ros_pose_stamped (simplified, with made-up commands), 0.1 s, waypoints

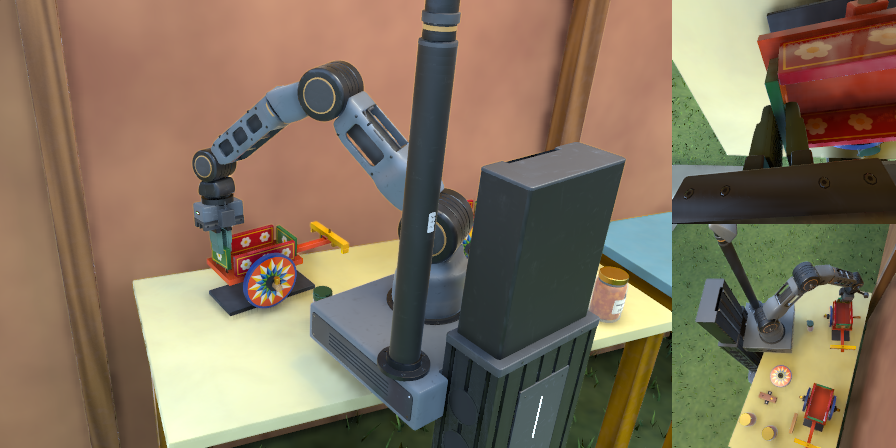R 478 232 903, -16 3 -99, -1 -100 -3, 8. Base. Camera -679 788 1585, 72 -54 -44, -59 -81 4
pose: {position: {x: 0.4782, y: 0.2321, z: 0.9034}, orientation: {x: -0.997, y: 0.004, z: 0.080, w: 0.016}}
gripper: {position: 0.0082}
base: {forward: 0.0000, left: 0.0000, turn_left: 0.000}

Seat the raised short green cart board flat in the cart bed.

pose: {position: {x: 0.4738, y: 0.2328, z: 0.8974}, orientation: {x: -1.000, y: 0.004, z: 0.028, w: 0.007}}
gripper: {position: 0.0000}
base: {forward: 0.0001, left: 0.0000, turn_left: -0.001}
